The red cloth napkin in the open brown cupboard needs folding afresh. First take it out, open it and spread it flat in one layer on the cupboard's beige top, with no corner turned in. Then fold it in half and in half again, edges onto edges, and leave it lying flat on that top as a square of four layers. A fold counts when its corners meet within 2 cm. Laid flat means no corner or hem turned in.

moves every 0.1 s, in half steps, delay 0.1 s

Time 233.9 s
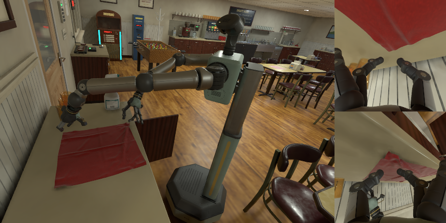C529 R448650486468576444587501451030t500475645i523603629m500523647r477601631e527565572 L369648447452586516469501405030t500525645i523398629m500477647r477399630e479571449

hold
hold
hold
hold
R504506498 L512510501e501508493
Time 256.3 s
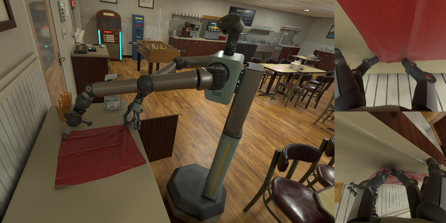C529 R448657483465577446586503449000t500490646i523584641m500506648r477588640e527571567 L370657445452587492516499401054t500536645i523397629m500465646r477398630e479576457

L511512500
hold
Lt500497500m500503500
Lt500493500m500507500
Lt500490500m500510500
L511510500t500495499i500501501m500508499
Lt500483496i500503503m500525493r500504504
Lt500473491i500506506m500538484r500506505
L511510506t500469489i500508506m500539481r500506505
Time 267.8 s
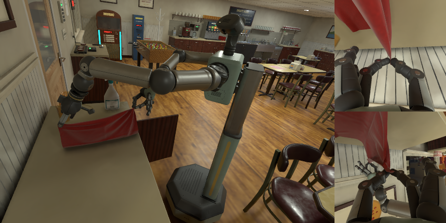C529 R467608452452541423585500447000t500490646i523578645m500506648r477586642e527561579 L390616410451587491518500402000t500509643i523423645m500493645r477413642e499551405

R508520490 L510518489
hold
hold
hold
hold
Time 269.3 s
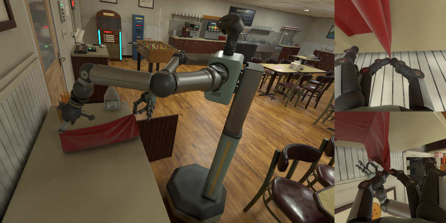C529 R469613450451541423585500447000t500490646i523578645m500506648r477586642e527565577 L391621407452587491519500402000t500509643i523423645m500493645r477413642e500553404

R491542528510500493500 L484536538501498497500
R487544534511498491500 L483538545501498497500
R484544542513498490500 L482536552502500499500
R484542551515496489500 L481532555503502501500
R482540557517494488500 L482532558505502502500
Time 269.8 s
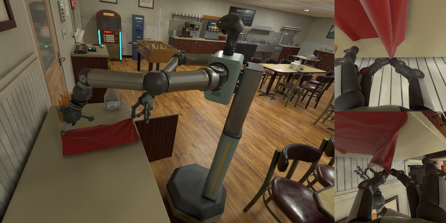C529 R465626459455552427585499447000t500490646i523578645m500506648r477586642e527566578 L385632419454588492520501402000t500509643i523423645m500493645r477413642e493556413

R483538554515492489500 L481530559505502502500
R483536549513494490500 L483528554505504502500
R485534544512496492500 L484524547
R486534541512498492500e500492491 L488522542503504503500
R489532540512498492500 L490522542503504503500
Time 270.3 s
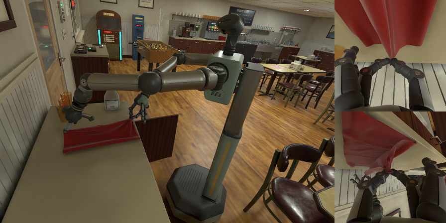C529 R459636472464565433588498452000t500490646i523578645m500506648r477586642e527565580 L379640433453588497517505402000t500509643i523423645m500493645r477413642e487560422

R489530540510498493500 L489520538503502503500
R489530538510498493500 L489520538503502503500m500517492
R488530536510498493500 L490518537503504503500
R492524530508498494500 L492516532
R497514519 L497508517501502502500
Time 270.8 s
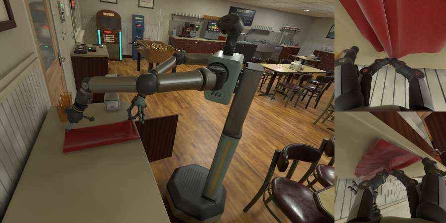C529 R455645482470573439588497453000t500490646i523578645m500506648r477586642e527564579 L376647443451587501514509401000t500510643i523423645m500493645r477413642e484564430

L503500507
hold
hold
hold
hold
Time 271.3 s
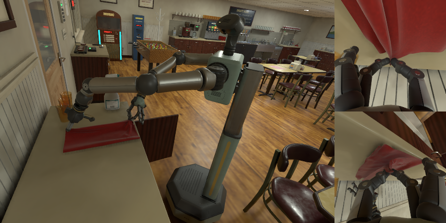C529 R455647483471574439588496453000t500490646i523578645m500506648r477586642e527565578 L375648444451587502513509401000t500510643i523423645m500493645r477413642e483565431

hold
hold
hold
R503508503502498499500 L503506503
R501518506504498498500 L502516505
R501522506504500498500 L501520508499498498500
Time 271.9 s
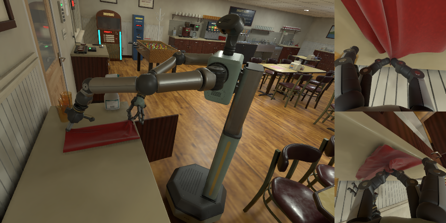C529 R455647484471575440588496454000t500490646i523578645m500506648r477586642e527565578 L375648445451587501513509401000t500510643i523423645m500493645r477413642e483566432

R501522506504500498500 L501520508
R501522506504500498500 L501520508498500501500
R501520506504500498500 L502518505
R503510503 L504508505498500501500
R504502500502500499500
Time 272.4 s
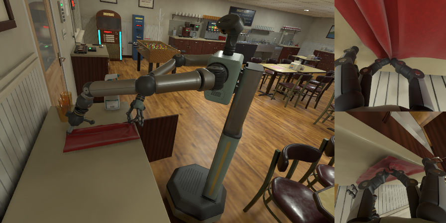C529 R454654485473577442589496454000t500490646i523578645m500506648r477586642e527568575 L374655446451587500514508401000t500510643i523423645m500493645r477413642e482569437

hold
hold
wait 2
Rt500515493i500502499m500479489r500504497 Lt500492496i500497499m500514493r500496497
Rt500503496i500512494m500494495r500508494 Lt500501499i500489494m500503497
Rt500490498i500514492m500511498r500514489 Lt500511501i500482490m500489501r500489492
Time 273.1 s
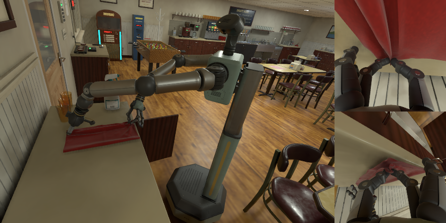C529 R454655485473578443589496454000t500490646i523578645m500506648r477586642e527568574 L374655446451587500514508401000t500510643i523422645m500493645r477413641e482570437

Rt500486499i500517489m500517499 Lt500515502i500484490m500484502
Rt500484500i500513491m500519500 Lt500515502i500487491m500483503
Rt500490500i500511491m500512501r500507494 Lt500509501i500490492m500490501r500495496
Ri500508494m500505500 Lm500496500r500496497
Rt500499500 Li500495496r500496497
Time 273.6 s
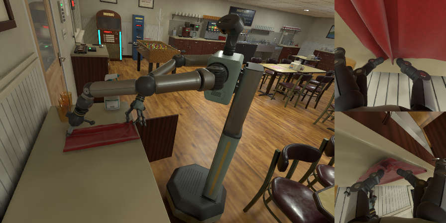C529 R454654485473578443589496454030t500476645i523599632m500523646r477595636e527568574 L374655446451587500514508401030t500524645i523401632m500477647r477404635e482570437

hold
Rm500499500 Lr500496496
hold
Lr500496496
Lr500498498
R503488503 L504486500
R503472503 L504464500
R503456503502502499500 L505450502497504499500r500498498
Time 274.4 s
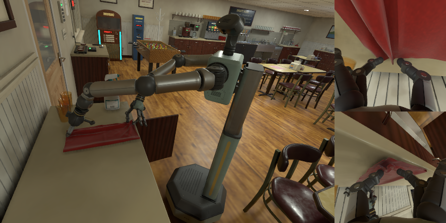C529 R454654485474578443589496454029t500475645i523603629m500523646r477595636e527568574 L374654446451587500514508401031t500525645i523397629m500477647r477403634e482569437

R508446503504506500500 L505446502493512499500
R511450504507510501500 L505458502489518500500
R511462504509512500500 L504470500491516500500e495480513
R508478503507508501500 L504482500493512499500
R505490502 L503490503
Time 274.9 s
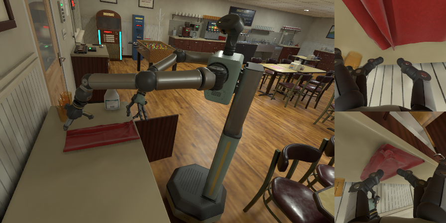C529 R455643486470580449585499448029t500475645i523603629m500523646r477595636e527559576 L374644446452588500504502400031t500525645i523397629m500477647r477405635e482563436

hold
hold
hold
hold
hold
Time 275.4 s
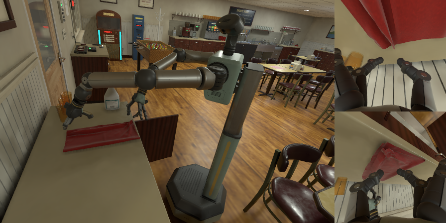C529 R455642486469581450585500447029t500475645i523603629m500523646r477595636e527558576 L374643447452588500501500400031t500525645i523397629m500477647r477405635e481561436

hold
hold
L507496501
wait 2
L504496500
L505500502500496500500t500496500m500504500r500493494
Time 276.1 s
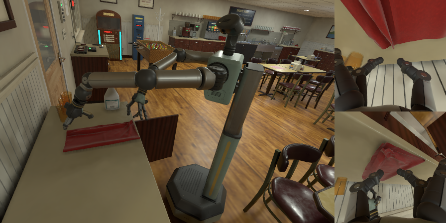C529 R456642486469581450585500447029t500475645i523603629m500523646r477595636e527558576 L374643446452588500501500400031t500525645i523397629m500477647r477405635e482561436

L510506502500488500500t500495500m500505500
L515514504499480498500t500495500m500505500r500493494
L517518503501472497500t500497499m500504499
L516520506501472497500t500489496i500504504m500516494r500499499
L515520504501476497500t500498500i500500501m500502500r500498498
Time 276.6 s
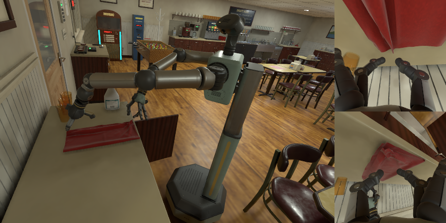C529 R456642486469581450585500447029t500475645i523603629m500523646r477595636e527558576 L375646447453588493515500401022t500520645i523397629m500481647r477400631e481563438

L512518501499484498500t500493498i500503503m500510497r500500499
L508520499t500503502i500499499m500494503r500496496
L505522502m500495502r500496496
L507522501r500496496
L507516501i500498498
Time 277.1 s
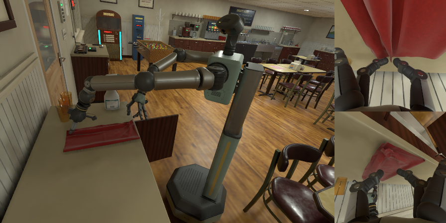C529 R456642486469581450585500447029t500475645i523603629m500523646r477595636e527558576 L377652447456589488527500404013t500517644i523399631m500487646r477401632e480567443

Lr500496496
Lr500496496
Li500497497r500496496
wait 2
Lt500496500i500498498m500503500
Lt500495500m500505500
Lt500495500
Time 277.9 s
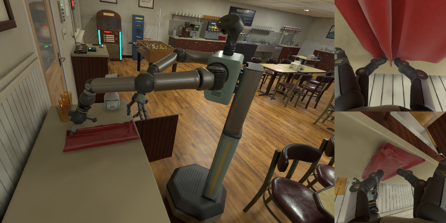C529 R456642486469581450585500447029t500475645i523603629m500523646r477595636e527558576 L377655447456589488527500404017t500518645i523400631m500484647r477402633e480568443

Lt500495500m500505500
Lt500495500m500505500
Lt500495500m500505500
Lt500495500m500505500
Lt500495500m500505500
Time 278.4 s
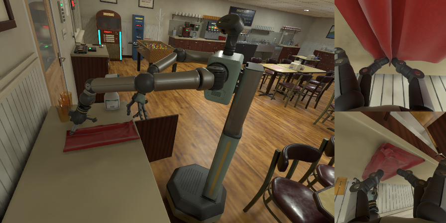C529 R456642486469581450585500447029t500475645i523603629m500523646r477595636e527558576 L377655447456589488527500404003t500511645i523400632m500491647r477402633e480568443

Lt500495500m500506500
Lt500494499m500507499
Lt500493499m500508499
Lt500487494i500499499m500520490r500497497
Lt500476487i500501501m500535478r500499500
Lt500467479i500504504m500546464r500503502
Lt500468479i500506505r500505504
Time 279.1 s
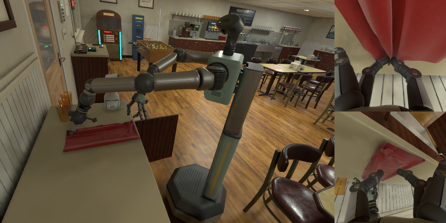C529 R456642486469581450585500447029t500475645i523603629m500523646r477595636e527558576 L377655447456589488527500404000t500509647i523402633m500492649r477402634e480568443

Li500507505r500506505
Li500507505r500507505
hold
Li500505503
L504488500r500504502
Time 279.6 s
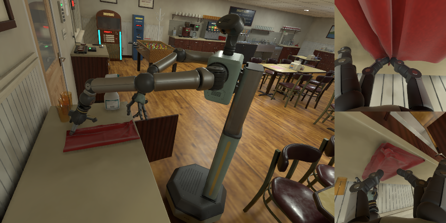C529 R456642486469581450585500447029t500475645i523603629m500523646r477595636e527558576 L377655447456589488527500404000t500508646i523410639m500492649r477411640e480568443

L503472501i500504502r500504502
L503460501i500504502r500504502
L503456501501500502500i500504502r500505502
L504458500499500503500i500504502r500505502
L503460501i500504502r500505502
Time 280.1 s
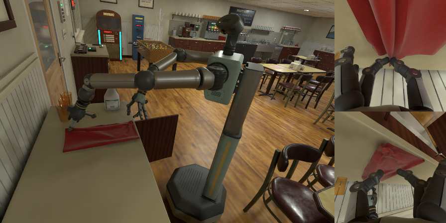C529 R456642486469581450585500447029t500475645i523603629m500523646r477595636e527558576 L376647447455589488527500404000t500508646i523416643m500492649r477417643e480565442

L503468503i500504502r500504502
hold
Li500503501
hold
hold
hold
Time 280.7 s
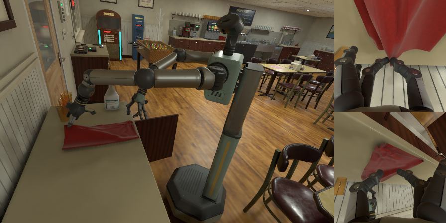C529 R455642486469581450585500447029t500475645i523603629m500523646r477595636e527558576 L376643447455588487527500404000t500508646i523422645m500492649r477422645e480562440

L505498502508502503500
L504498500515502504500
L505500498522502505500
L507500501527504507500
L507500501531506510500
